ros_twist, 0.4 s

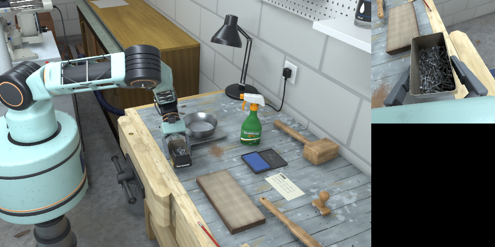R 496 -161 919, -9 -77 -63, -99 12 0, 72. Camera 97 -1148 1731, 33 78 -53, 92 -39 0

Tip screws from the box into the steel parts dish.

twist: {linear: {x: 0.102, y: 0.145, z: 0.075}, angular: {x: 0.32, y: -0.04, z: 0.01}}
gripper: {position: 0.062}
